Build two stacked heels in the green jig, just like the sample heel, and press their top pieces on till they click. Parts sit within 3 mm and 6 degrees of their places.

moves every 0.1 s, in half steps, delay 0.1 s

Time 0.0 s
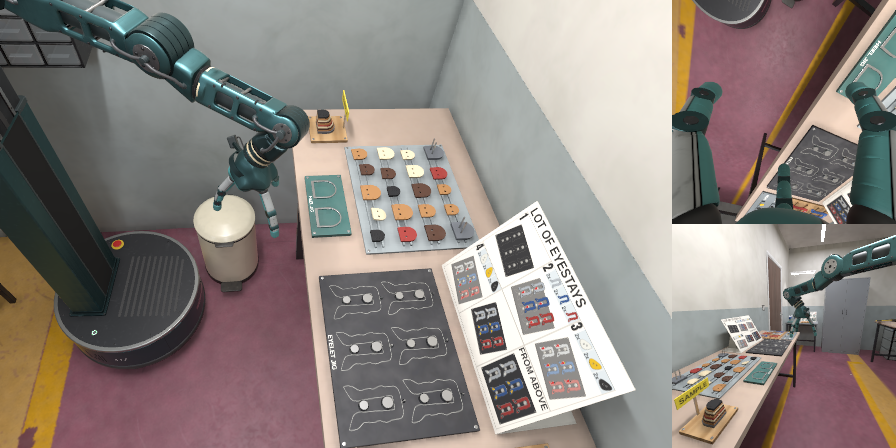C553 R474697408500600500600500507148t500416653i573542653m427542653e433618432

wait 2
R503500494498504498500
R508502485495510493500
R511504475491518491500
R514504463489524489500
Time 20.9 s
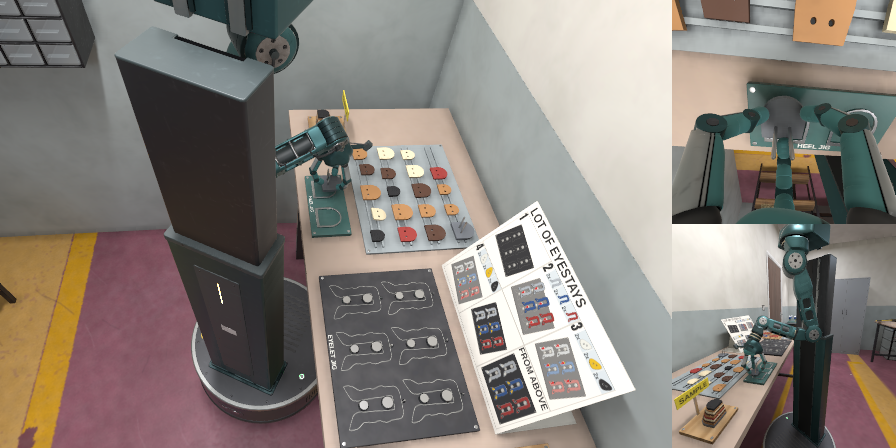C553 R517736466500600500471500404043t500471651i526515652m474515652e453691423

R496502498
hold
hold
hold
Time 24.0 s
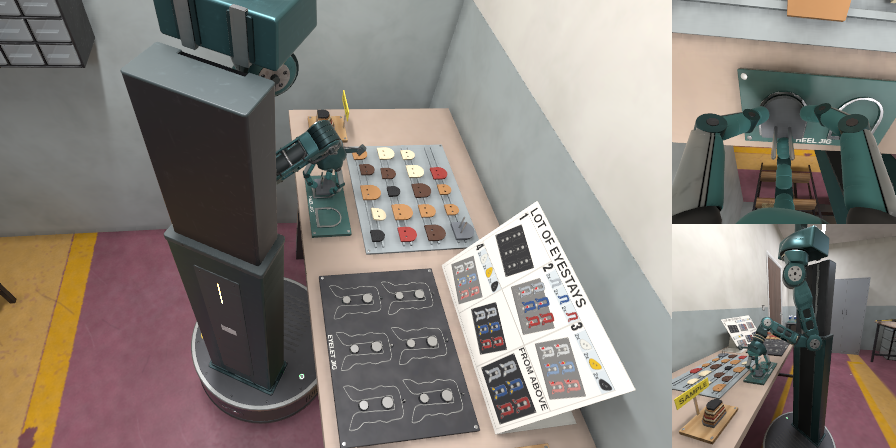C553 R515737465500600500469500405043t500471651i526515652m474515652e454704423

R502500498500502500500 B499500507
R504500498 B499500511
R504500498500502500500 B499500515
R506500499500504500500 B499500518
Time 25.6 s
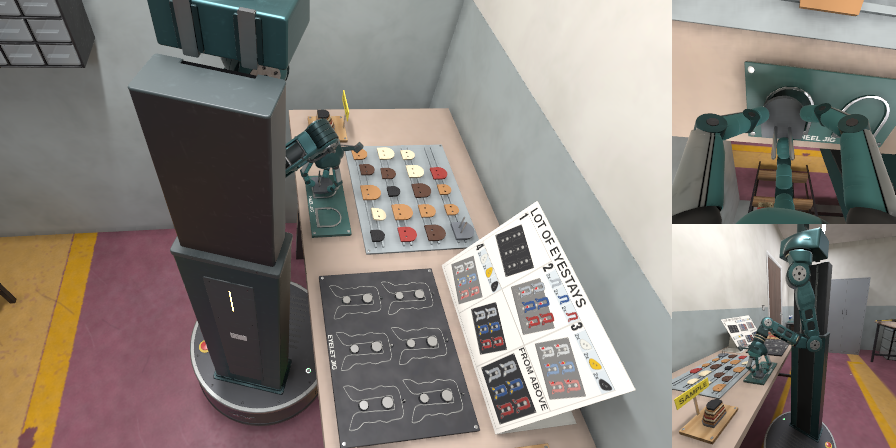C553 R513737466500600500472500404043t500471651i526515652m474515652e454705424

R509500493 B500500504
R507500493500504500500
hold
R504500498498502500500
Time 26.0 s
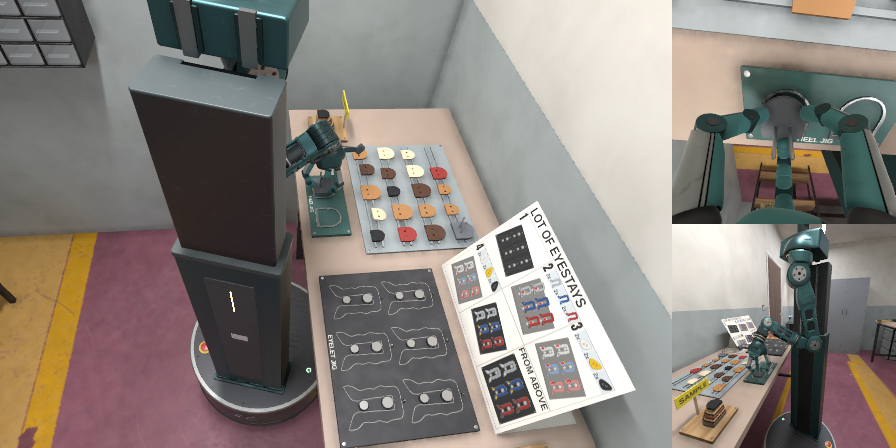C553 R514737465500600500470500405043t500471651i526515652m474515652e453705424

R502500498
hold
hold
R500498500
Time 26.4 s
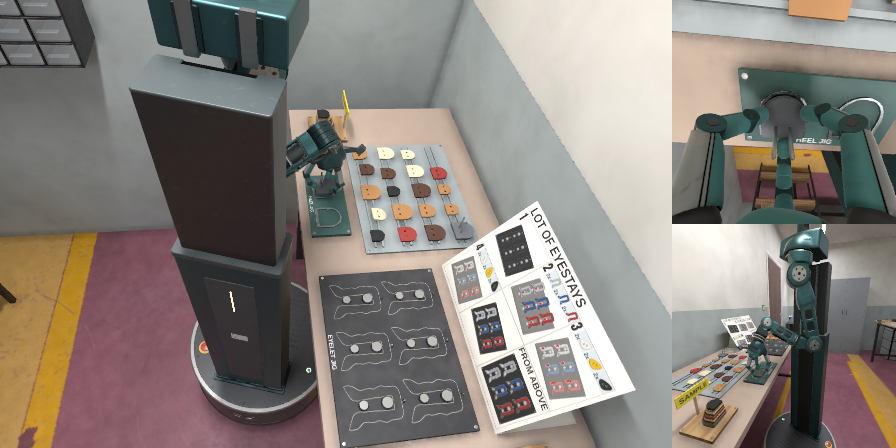C553 R515737465500600499470500405043t500471651i526515652m474515652e454706424

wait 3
R500500500
R500502500e494488497
Re490476497
Re487466494
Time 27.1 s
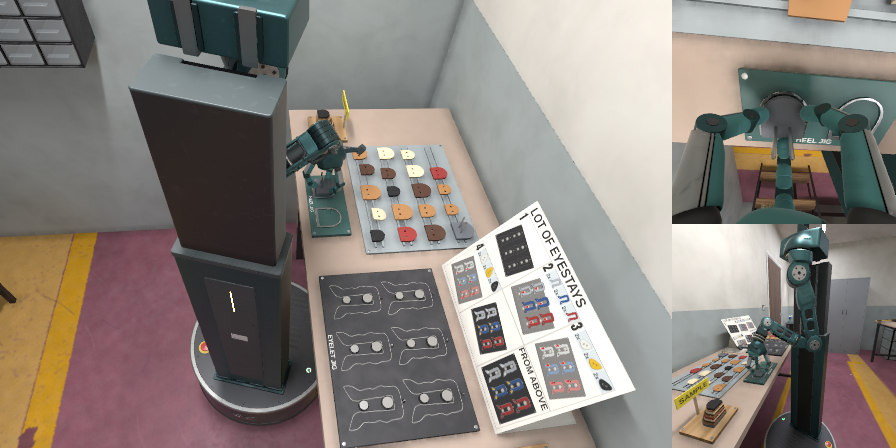C553 R515737465500600499470500405043t500471651i526515652m474515652e453703424

Re487462494
Re487458494
Re489460495
R500498500e492468497
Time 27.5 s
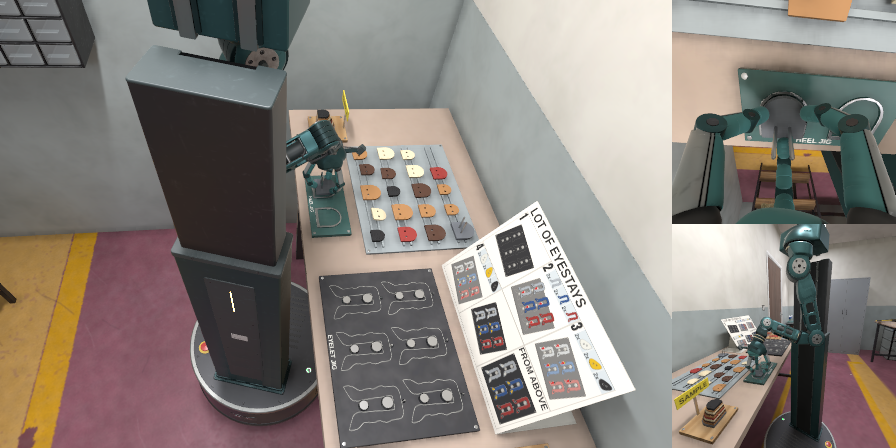C553 R515738465500600499470499405043t500471651i526515652m474515652e451695423

Re494476497
hold
hold
hold
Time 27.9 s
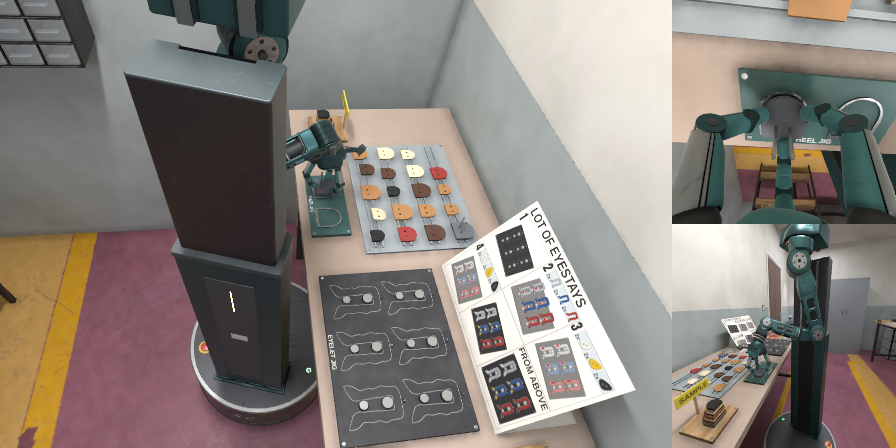C553 R515737465500600499470500405043t500471651i526515652m474515652e450692423

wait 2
R500502498500502500500
R500504498
R500506498
R500508500
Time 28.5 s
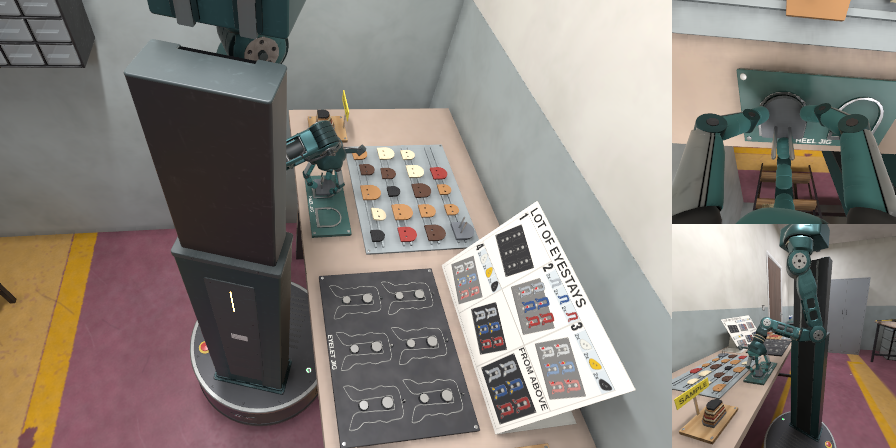C553 R515738465500600499469500405043t500471651i526515652m474515652e450692423

R498508500
R498506500
R500504500
hold
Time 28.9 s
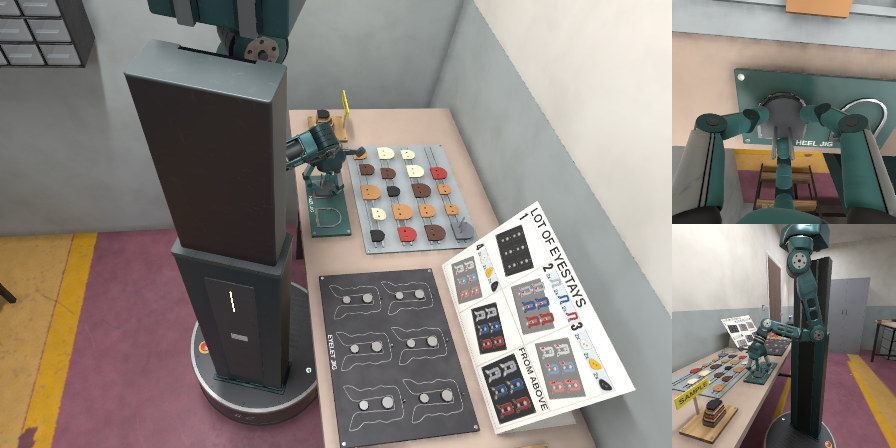C553 R515739465500600499469500405043t500471651i526515652m474515652e449692422

hold
R500500500t500505498i490494496m509495496
R500498500t500498500i498499499m502499499
Rt500491501i506503500m493504500
R500498500t500488501i509505500m490506500
R500494500t500490501i510506501m490506501
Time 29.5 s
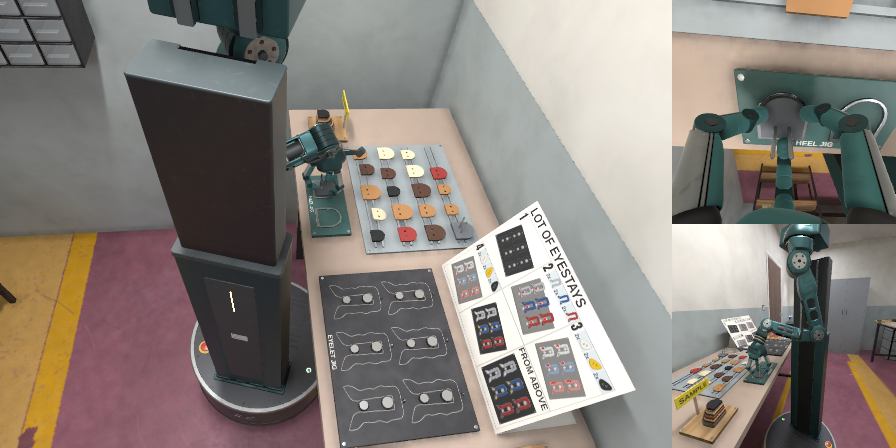C553 R515739465500600499469500405049t500466652i528516652m472516652e449692422

R500486500i506503500
R500466500m498501500
R502448500
R513434495
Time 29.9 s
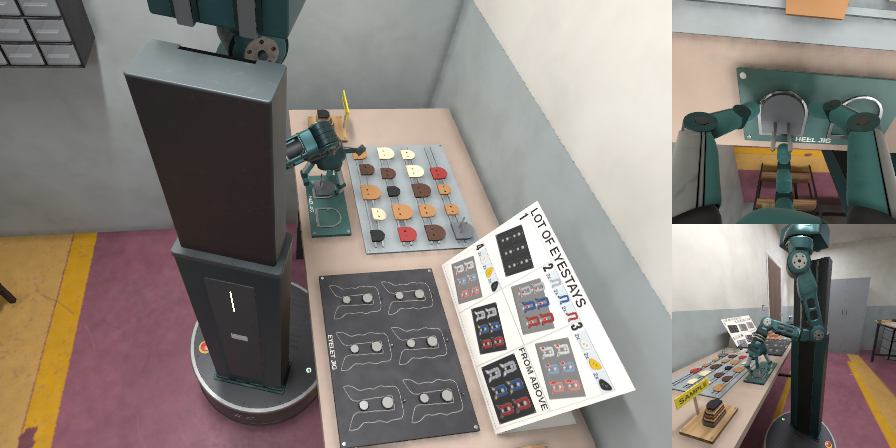C553 R515734465501600500469500405065t500459652i536521652m464521652e451692423

R527430491
R555436482500502502500
R580450473500504502500
R601468468500508502500
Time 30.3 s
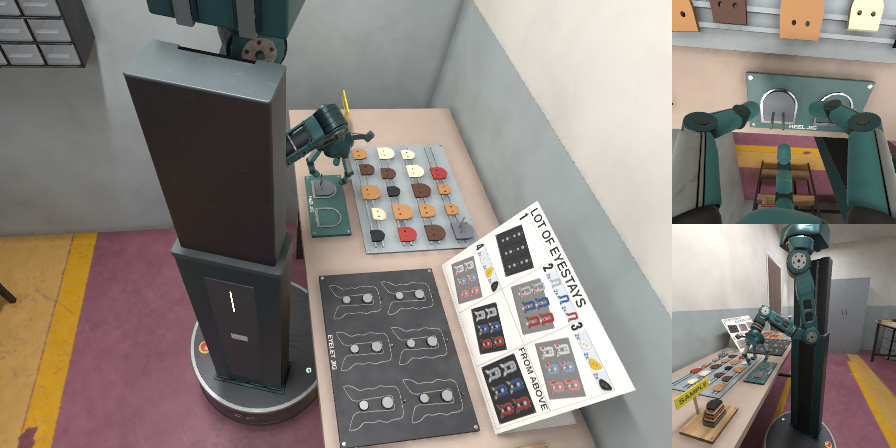C553 R522721462500600500468500405065t500459652i536521652m464521652e464696431

R609484465500510500500
R613496461500512500500
R611504461498512500500
R611510463498514500500
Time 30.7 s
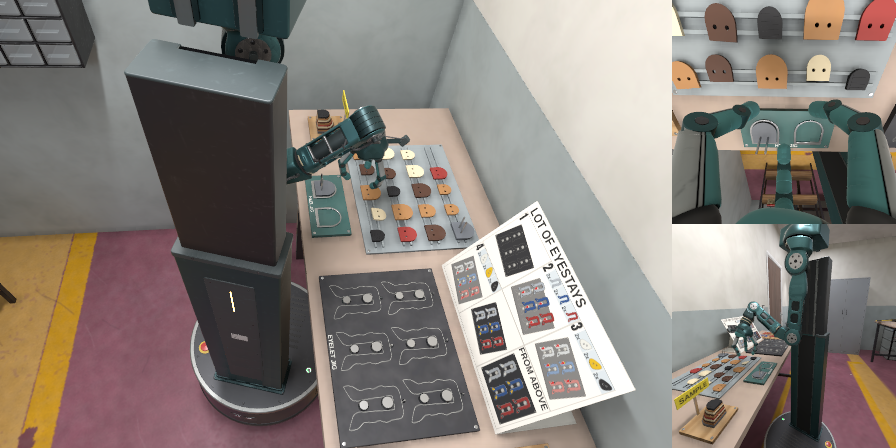C553 R545718455499600500461500408065t500459652i536521652m464521652e485695434

R611516463498514498500
R611520463500514498500
R609524463500514498500
R609526465500514498500
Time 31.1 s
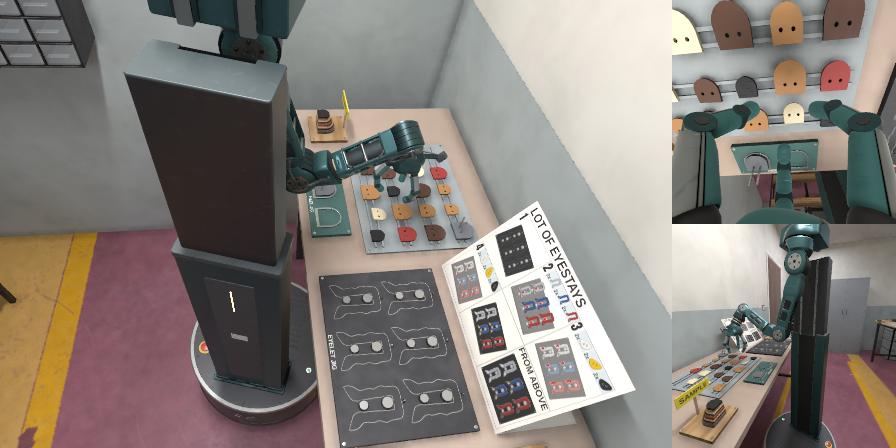C553 R568722448499600500453500412065t500459652i536521652m464521652e502691432

R609530465498512498500
R607532465
R607534465498504496500
R605536466
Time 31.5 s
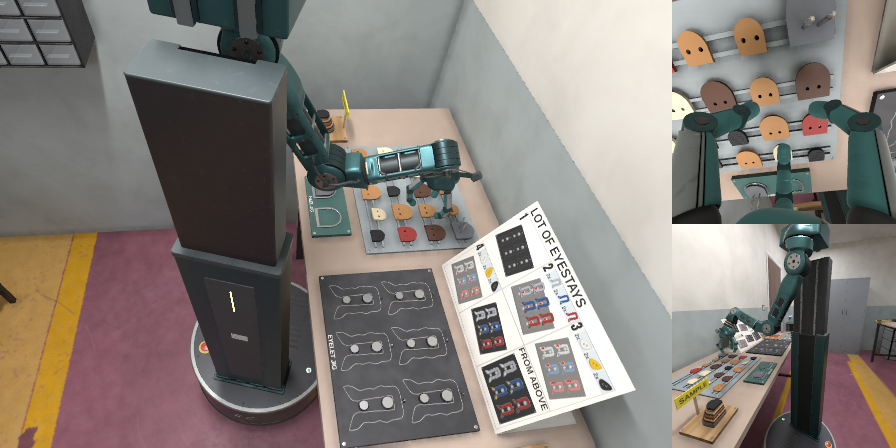C553 R590728441499600500447499415065t500459652i536521652m464521652e519683430

R599536468
R582530474500500498500
R565524480
R542516489
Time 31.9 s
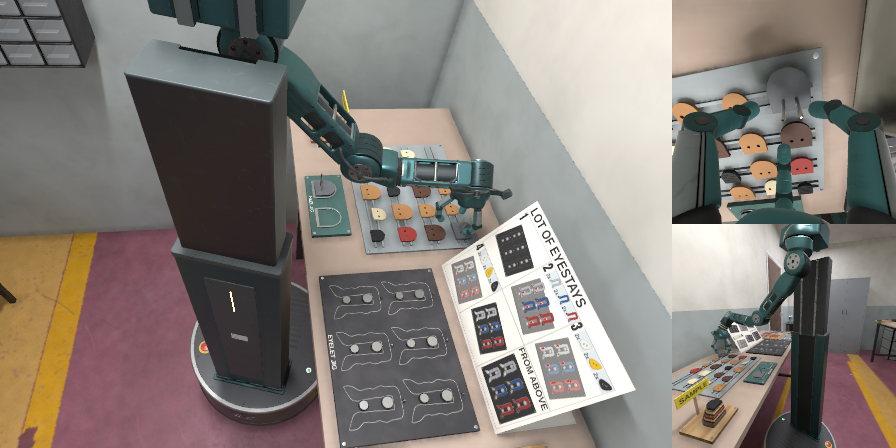C553 R609734435499600500446499416065t500459652i536521652m464521652e537668426

R521510494
hold
hold
R500500500
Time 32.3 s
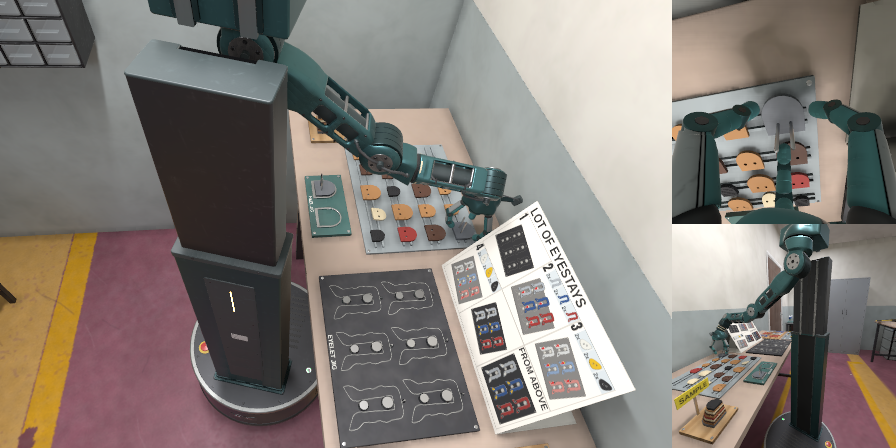C553 R613736433500600500446500416065t500459652i536521652m464521652e540664426

hold
hold
R500512502t500502500i498499500m502499500
R500520504500498500500t500508500i494496500m506496500
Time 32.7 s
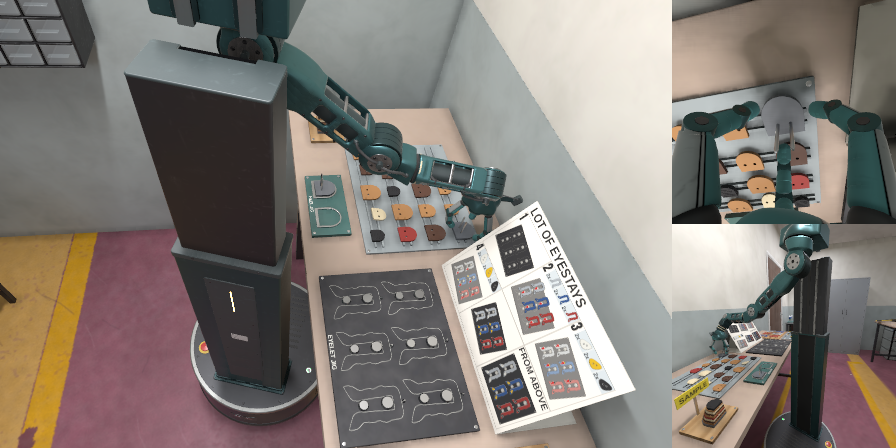C553 R614737433500600500446500416065t500459652i536521652m465520652e540664426

R500518504t500512500i490494500m510494500
Rt500512500i490494500m510494500
Rt500501500i498499500m502499500
Rt500505498i494496498m507496498
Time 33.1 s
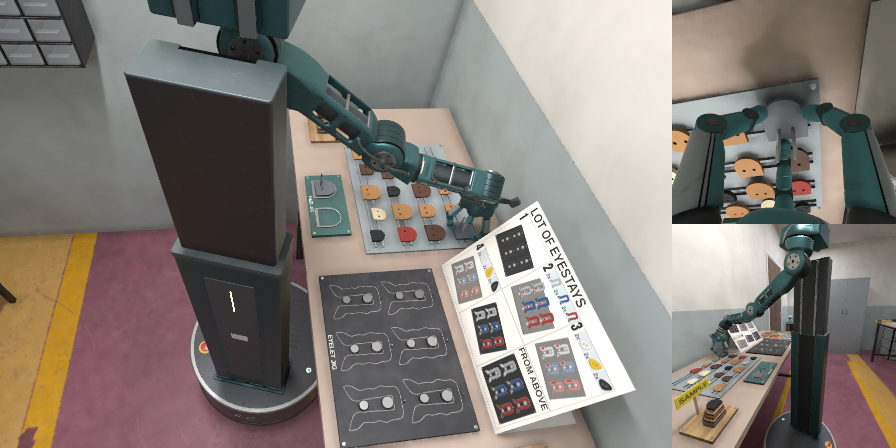C553 R614739434500600500447500415045t500471652i527515652m472516653e541663426

Rt500507497i490494496m510494496
Rt500510497i488493496m512493496
R500502500
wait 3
R498498500
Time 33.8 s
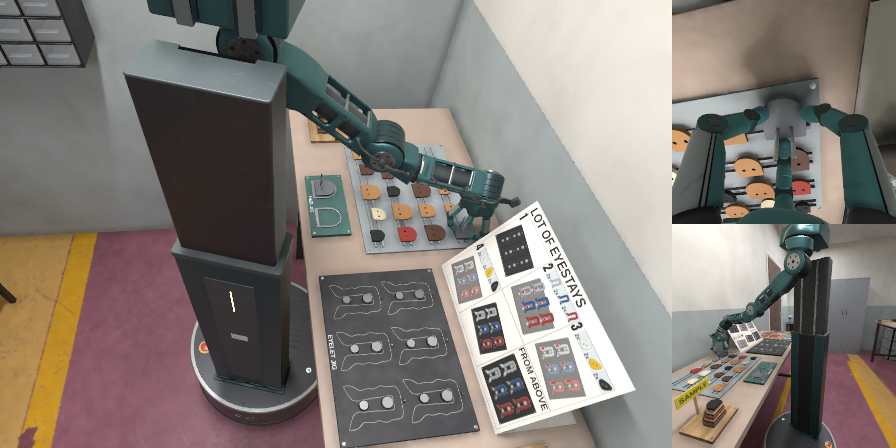C553 R613739434500600500447500415043t500471652i526515652m474515652e541663426

R494492499
R482480502
R463470504
R435468506
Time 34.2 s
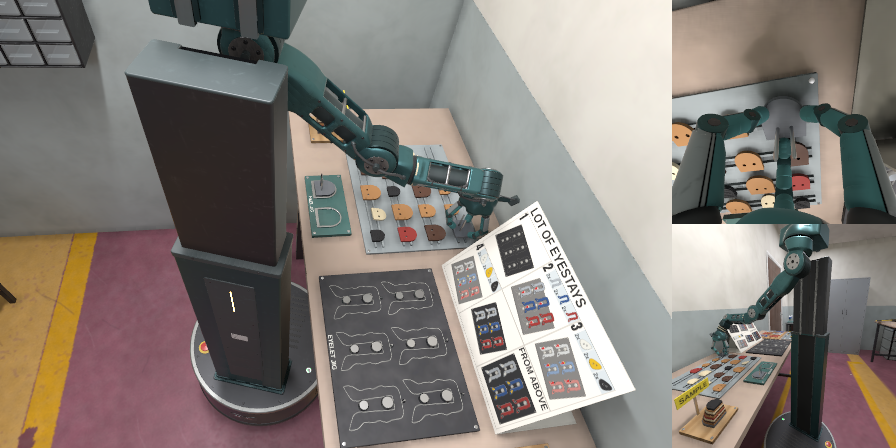C553 R610736434500600500447500415043t500471652i526515652m474515652e535670426

R415472506
R398480508
R388486509
R384492508
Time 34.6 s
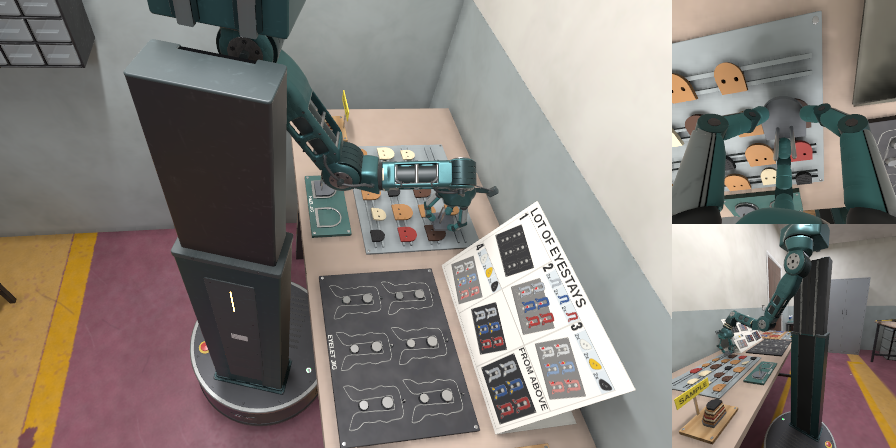C553 R590731435501600500447500415043t500471652i526515652m474515652e516685428

R382496508
R384500508
R382502510
R384504510
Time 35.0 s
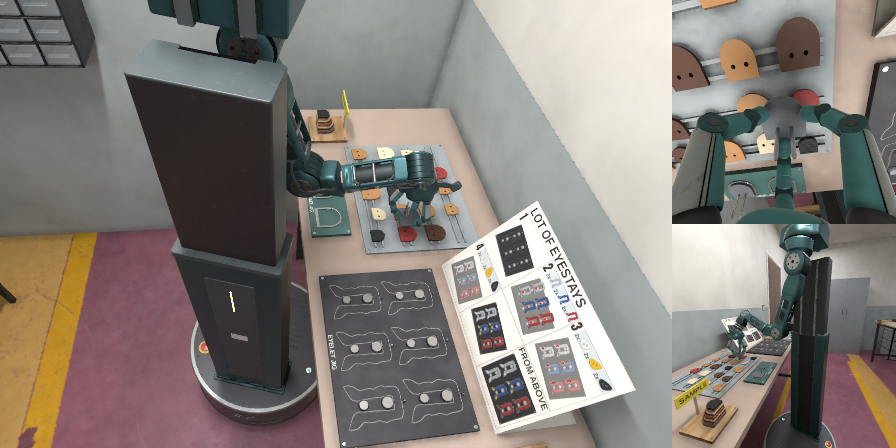C553 R566730437501600500447500415043t500471652i526515652m474515652e494694430

R384508510
R384510510
R382512508
R384516508
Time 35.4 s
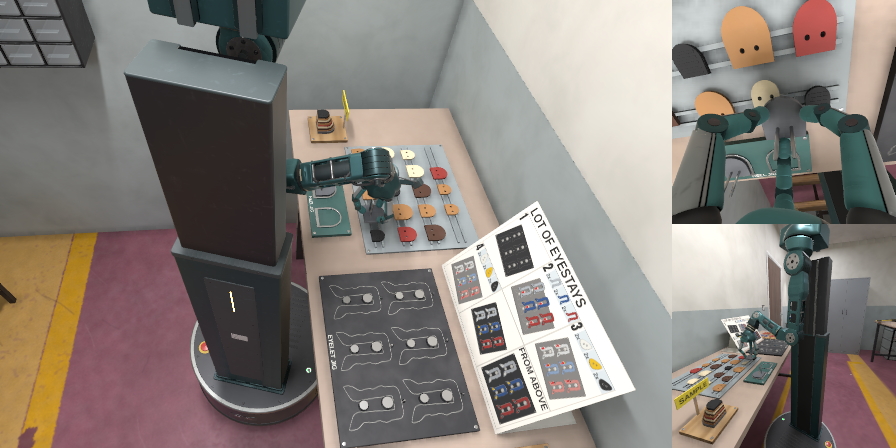C553 R542732438501600500447500415043t500471652i526515652m474515652e471696433

R388518509
R404518509
R425516507
R451514504
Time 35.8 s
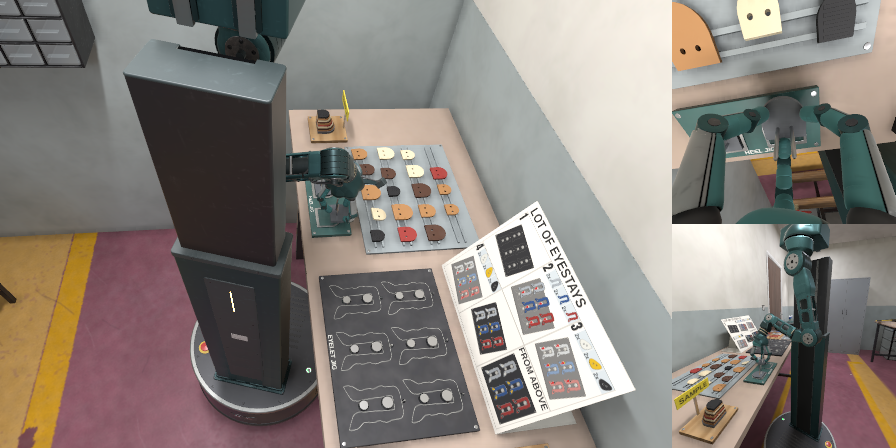C553 R522736439500600500447500415043t500471652i526515652m474515652e450693438

R474508501
R490504501
hold
hold
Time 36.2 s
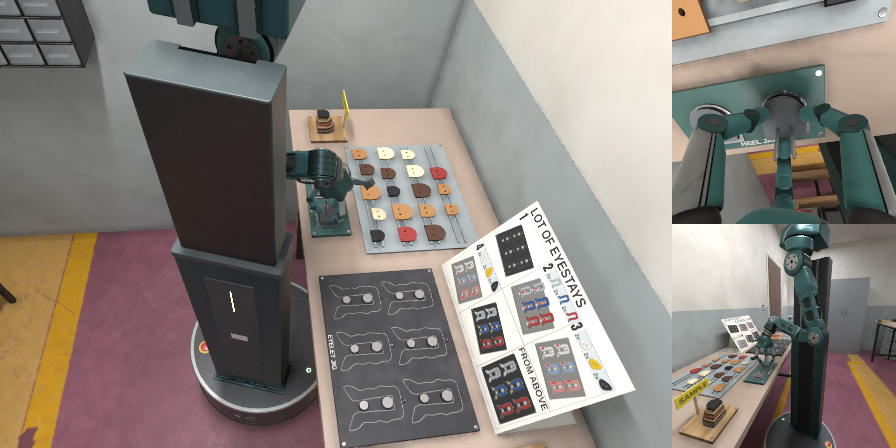C553 R519737440500600500447500415043t500471652i526515652m474515652e446691439

hold
R500502498500496500500
R498504496500494500500
R498506498500494500500
R500506500
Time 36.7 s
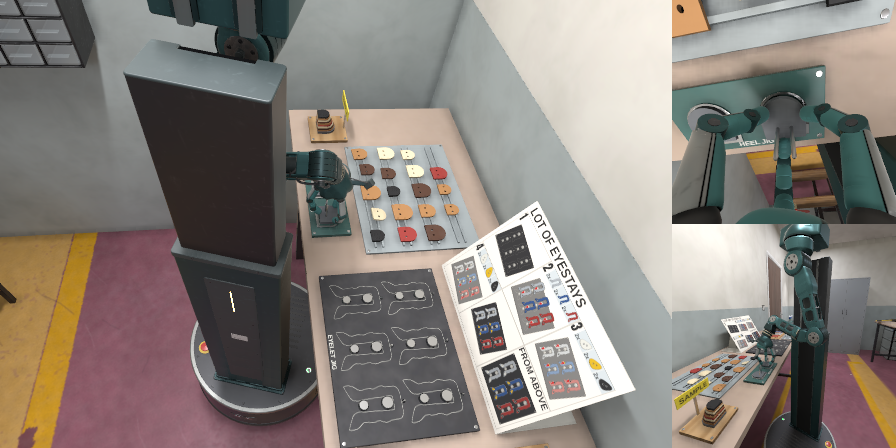C553 R518737439500600500449500414043t500471652i526515652m474515652e446692440

R500508500
R500508500
R500508500
R500506500
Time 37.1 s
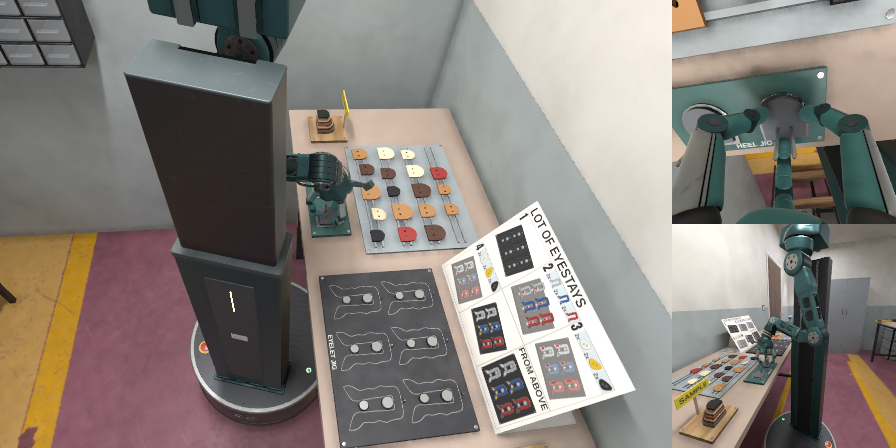C553 R518739439500600500450500413043t500471652i526515652m474515652e446691440

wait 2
R500500500t500507498i491495497m510494497
Rt500500499i498499498m503499498
R500498500t500492500i506503500m495503500
Rt500489500i508505500m492505500
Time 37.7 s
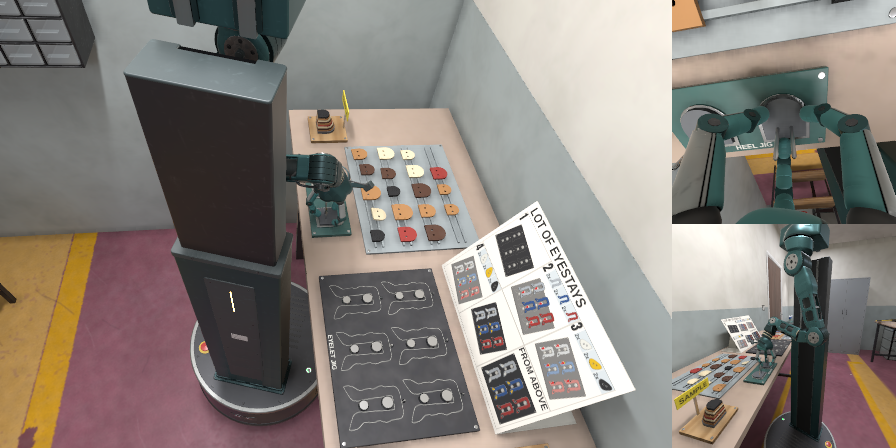C553 R518739439500600500450500413043t500471652i526515652m474515652e446691440

R500494500t500489501i509505501m491505501
R500486500t500495501
R502468502i502501500m498501500
R505450505
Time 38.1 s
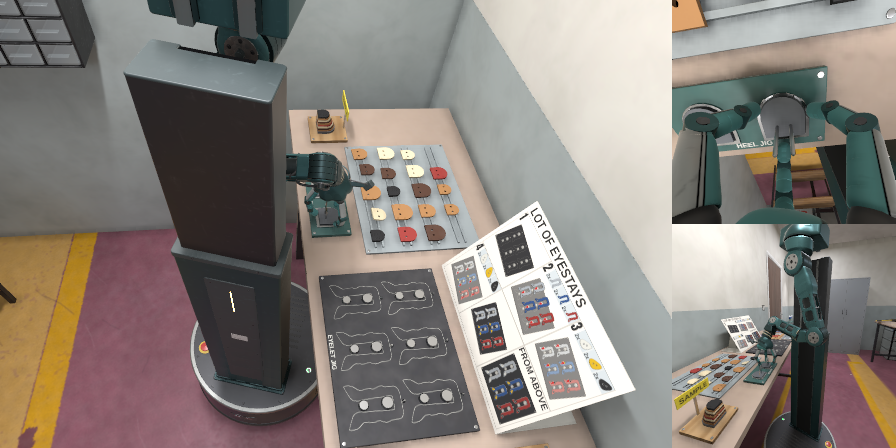C553 R518737439500600500450500414063t500460653i534520652m466520653e447692440

R517434512
R530432522
R544448534
R559472545500498500500
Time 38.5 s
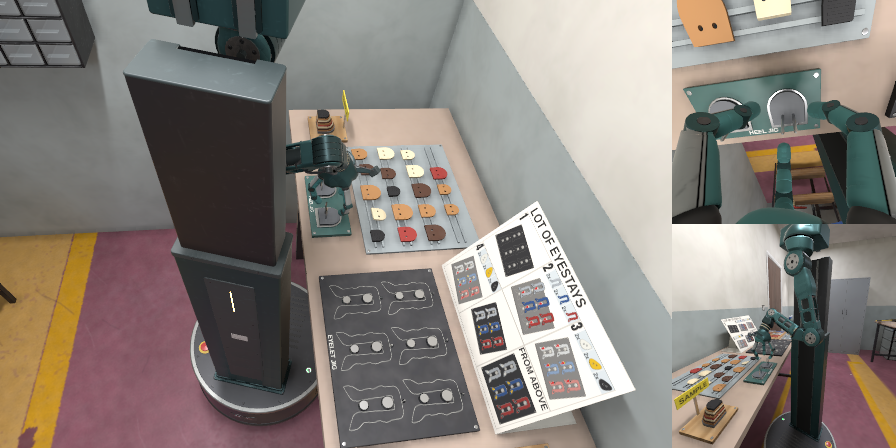C553 R522724443500600500450500413063t500460653i534520652m466520652e456694435

R574502557500494500500
R583526564502494500500
R581546562502496500500
R574556557
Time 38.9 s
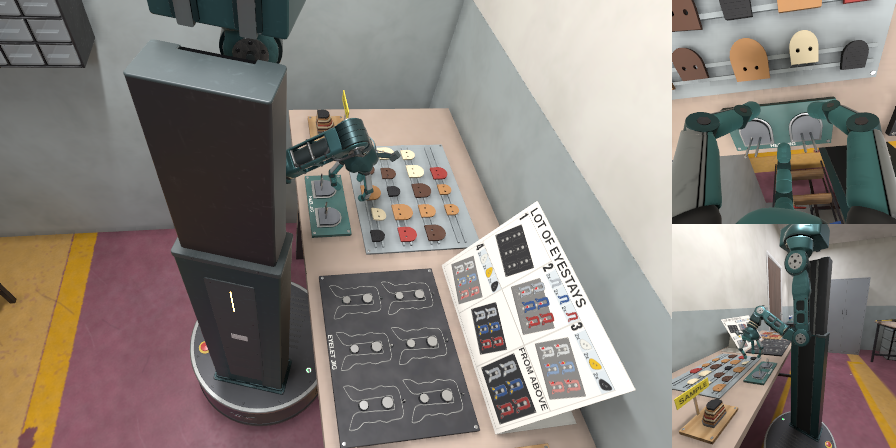C553 R537726455500600499453499412063t500460653i534520652m466520652e472696433

R557554545
R540546533
R524530517
R513516508
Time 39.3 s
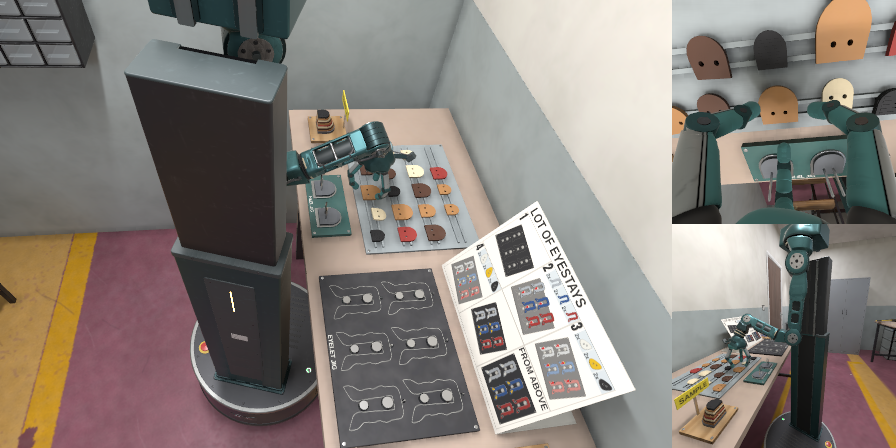C553 R548736464499600499453499412063t500460653i534520652m466520652e479696434

R506506503
hold
hold
hold
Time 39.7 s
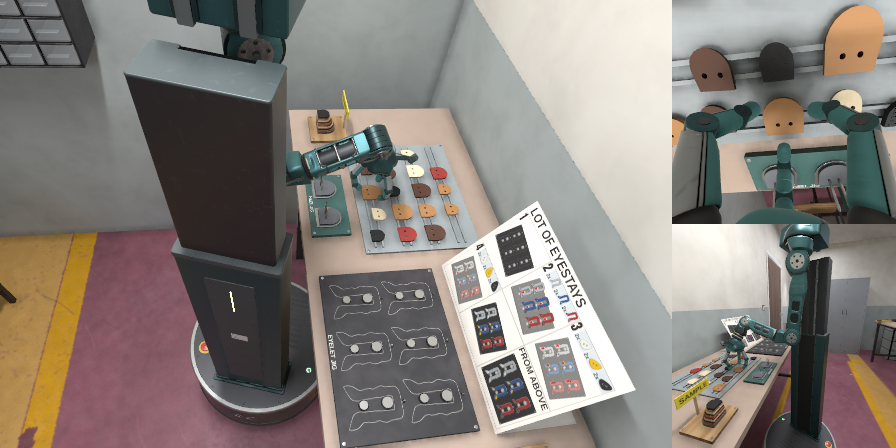C553 R549737464500600500453500412063t500460653i534520652m466520652e479696434

R498510500500498500500t500504499i498499500m502499500
R498518502500496500500t500509499i493496500m507496500
R498516502t500513500i490494500m510494500
R500508500t500511500i490494500m510494500
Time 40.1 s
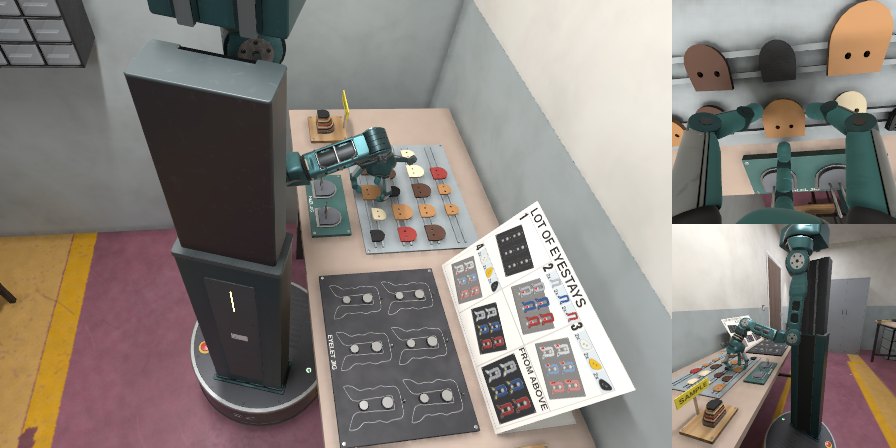C553 R549740464500600500455500411049t500468652i529517652m471517652e478696434

Rt500501499i497499499m503498499
Rt500505498i492495497m508495497
R500504500t500507498i490494497m511494497
Rt500508498i489494496m511493496
Rt500509498i488493496m513493496
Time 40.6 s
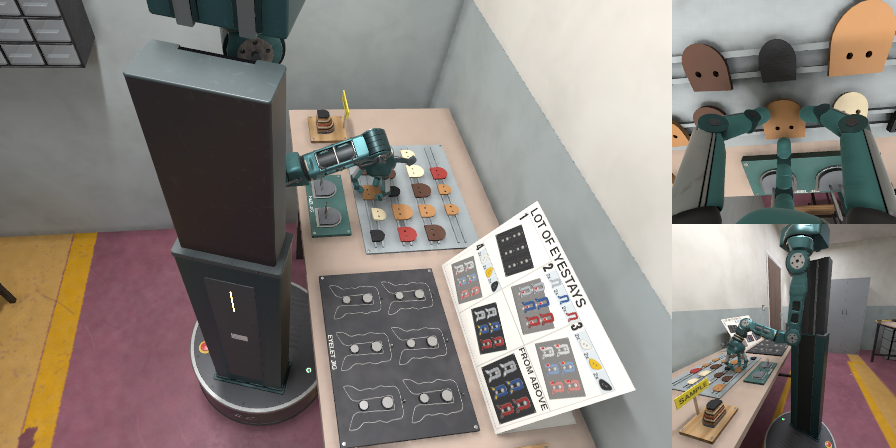C553 R549740464500600500455500411040t500473652i525515652m475515653e478696434

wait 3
R500500500
R498494500
R492480501
R480468502
R460456501
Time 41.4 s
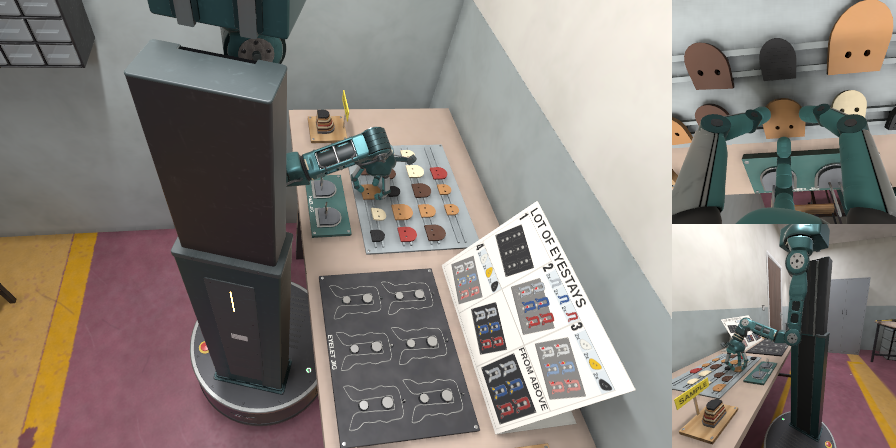C553 R548737464500600500455500411040t500473653i525515652m475515653e477696434

R437450502
R417452504
R407460503
R407472503
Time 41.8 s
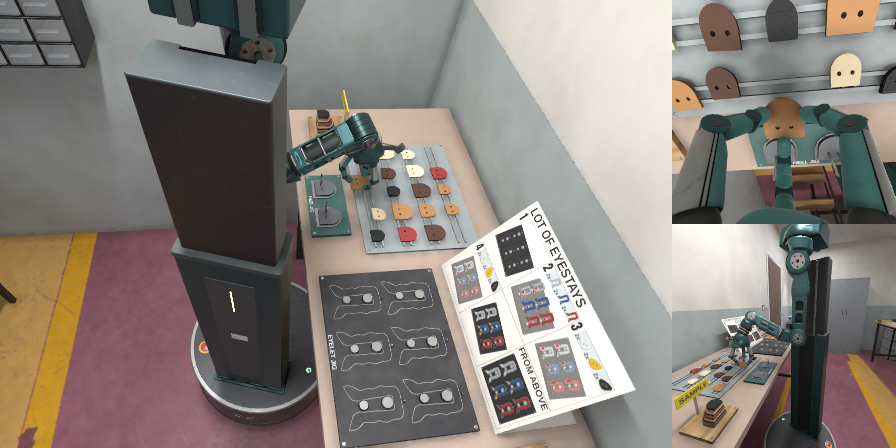C553 R534728465501600500455500411040t500473653i525515652m475515653e466696431

R413482504
R429490504
R449496502
R470500500
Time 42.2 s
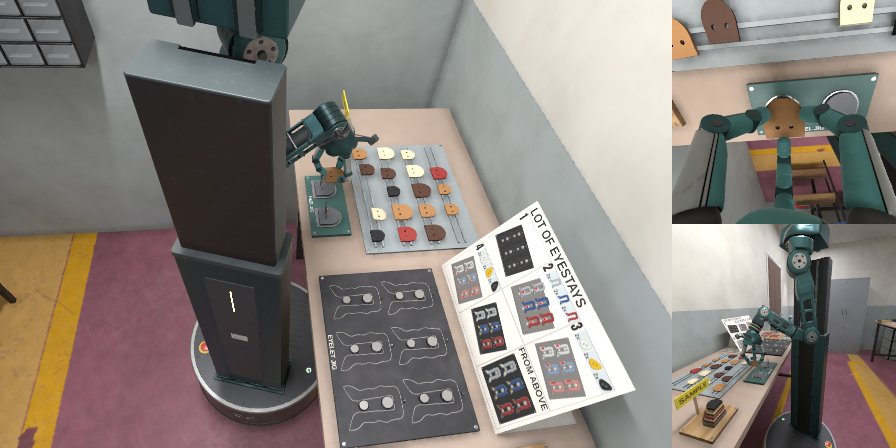C553 R518724465501600500454500411040t500473653i525515652m475515653e454694424

R484502500
R494500501
hold
hold
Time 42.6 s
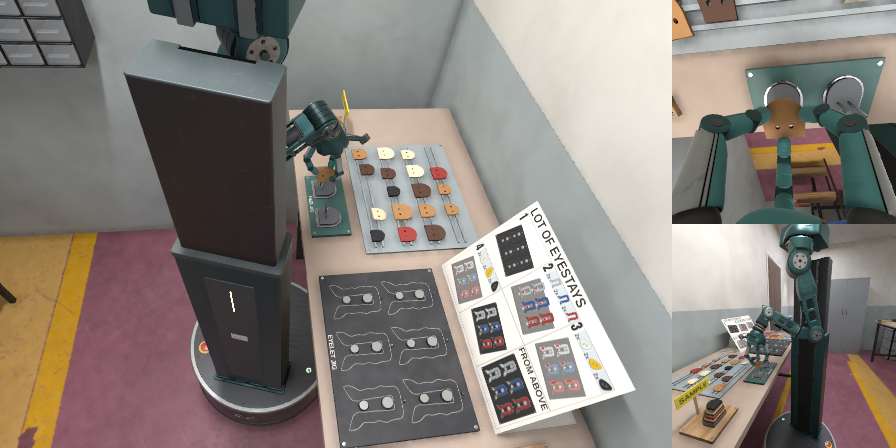C553 R515724465500600500454500411040t500473653i525515652m475515653e452693422

hold
R500504500
R500508500
R500512500
R500512500
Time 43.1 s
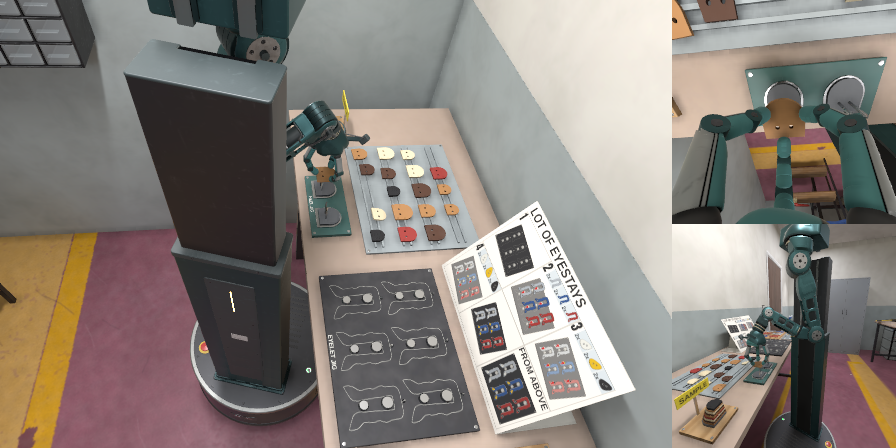C553 R515725465500600500455500411040t500473653i525515652m475515653e452693422

R500516500
R500522500
R500530500
R500538500
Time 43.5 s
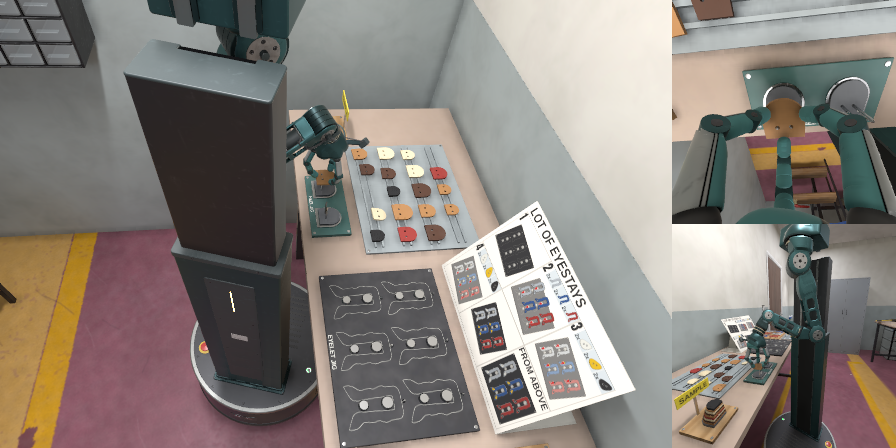C553 R515729465500600500455500411040t500473653i525515652m475515653e450692421

R498540500
R498536500
R500526500
R500516500
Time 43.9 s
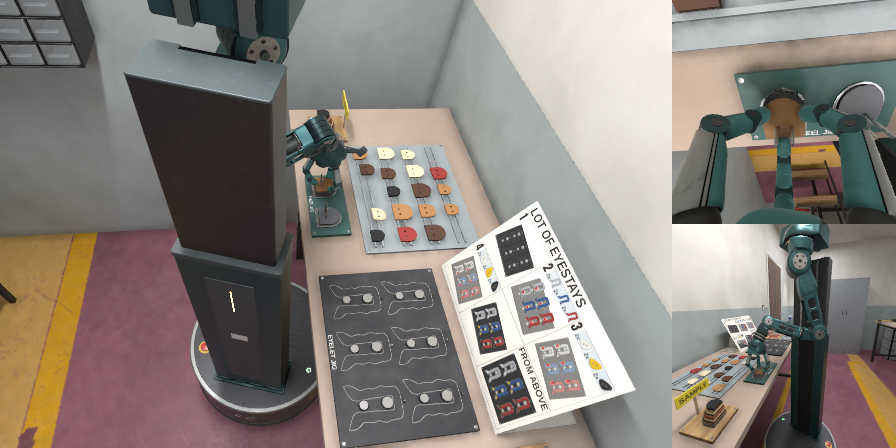C553 R514737465500600500455500411040t500473653i525515652m475515653e449692420

hold
R500502500
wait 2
R500500500t500507497i490494496m511494496
Rt500499499i497498498m503498498
Rt500491500i505503500m495503500
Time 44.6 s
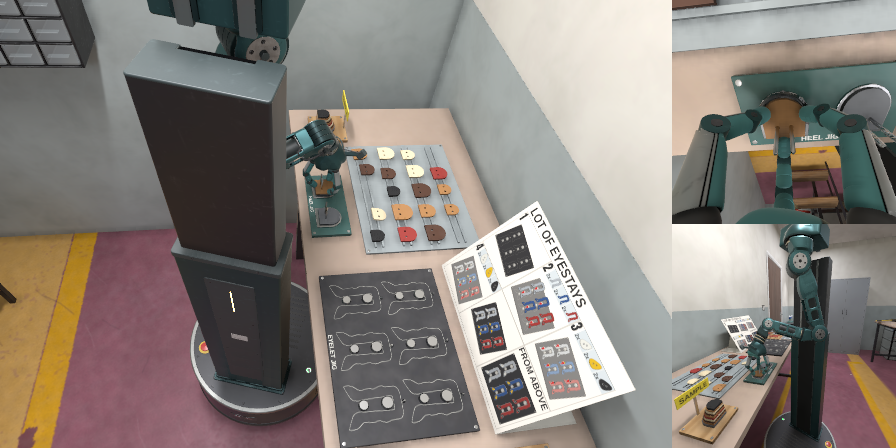C553 R515738465500600500455500411040t500473652i525515652m475515653e448692420

R500498500t500489500i508505500m492505500
R500494500t500490500i509505500m490506500
R500488500t500495500i505503500m494503500
R500472500m498501500
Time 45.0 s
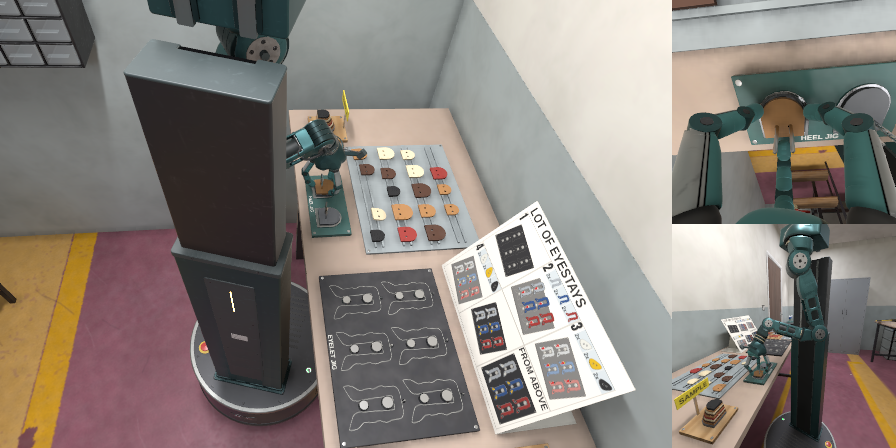C553 R515737465500600500455500411059t500462652i532519652m467519652e448692421

R504456500
R518442500
R534436502
R558442503
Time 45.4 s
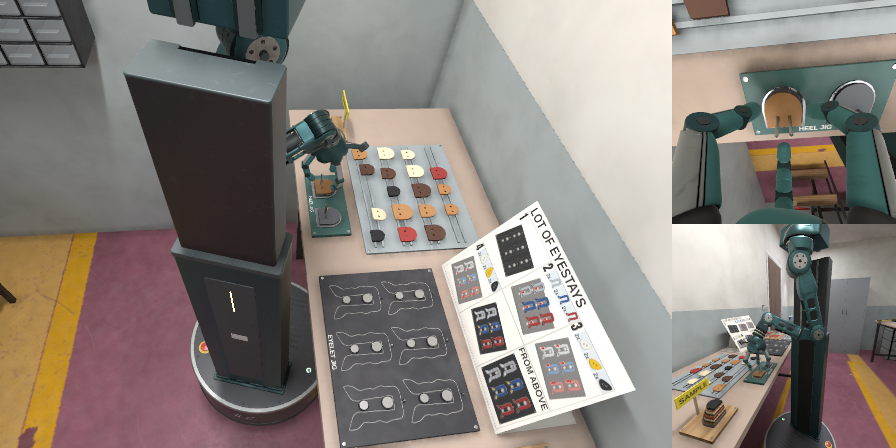C553 R517728465500600500455500411061t500461652i533519652m466519653e454694424

R580458504
R598478504
R606494505
R610506505
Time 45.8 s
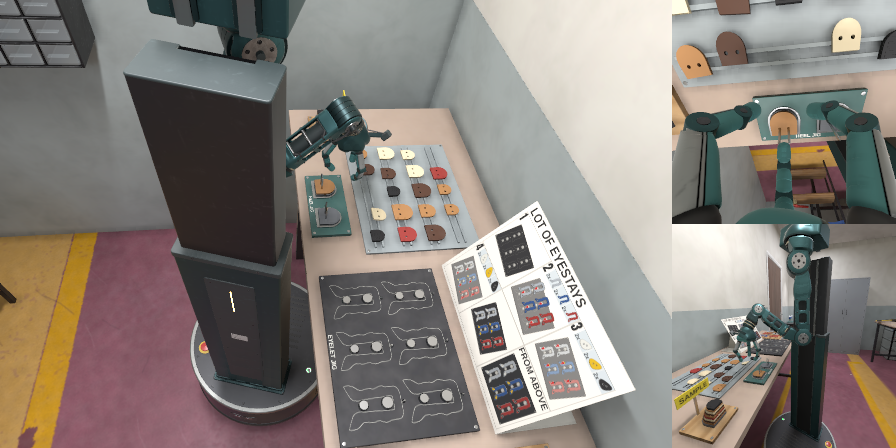C553 R534720466500600500455500411061t500461652i533519652m466519653e474696433

R608516505
R606524505
R604528505
R604534505
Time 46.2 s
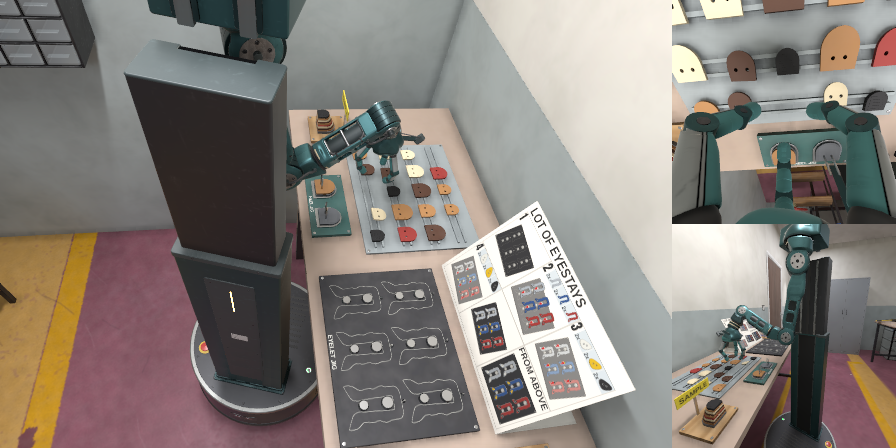C553 R556724468499600500455499411061t500461652i533519652m466519653e493694438

R604538505
R600542504
R594542505
R576536505
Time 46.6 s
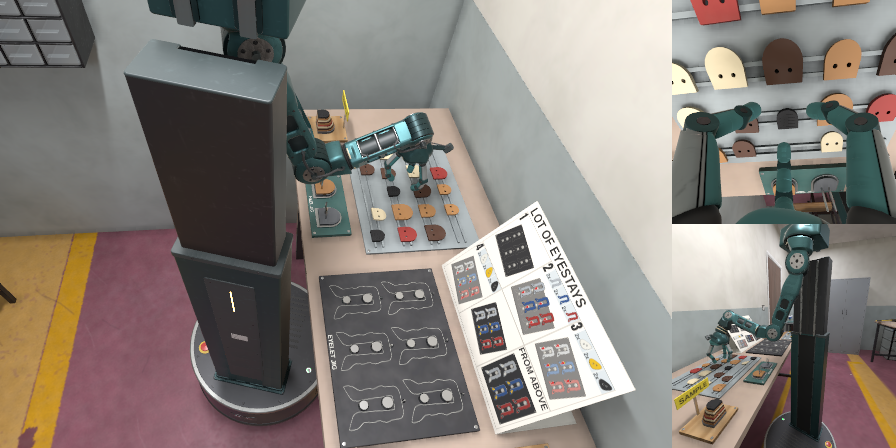C553 R577732469499600500455499411061t500461652i533519652m466519653e509688440

R556528503
R534518502
R518510500
hold
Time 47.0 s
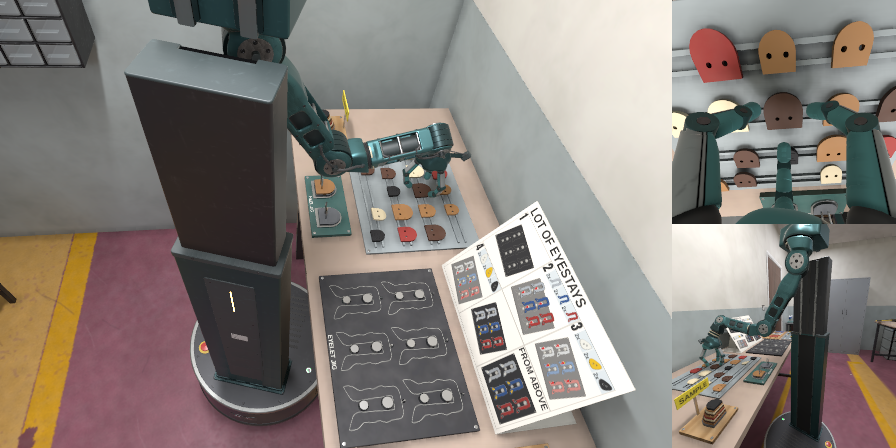C553 R588737470499600500455500411061t500461652i533519652m466519653e516685441

R500502500
hold
hold
R500510502t500502500i498499500m502499500
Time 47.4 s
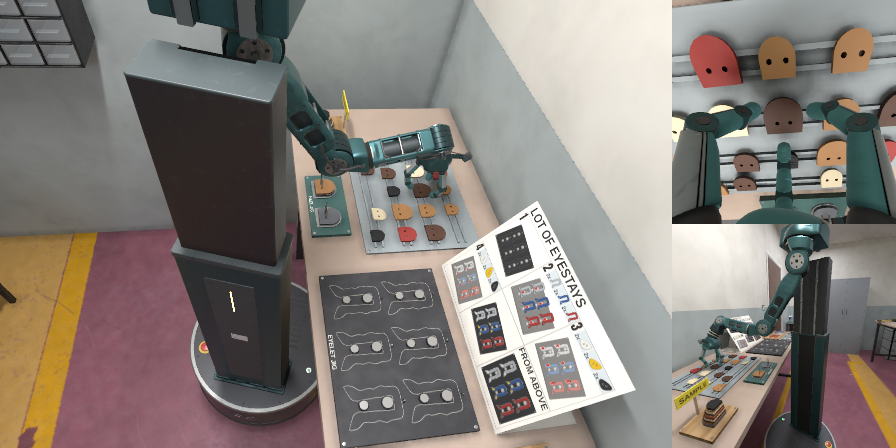C553 R588737469500600500454500411061t500461652i533519652m466519653e515685441

R500518502t500508500i494496500m507496500
R500516502t500512500i490494500m510494500
R500508502t500512500i490494500m510494500
Rt500501500i499499500m502499499
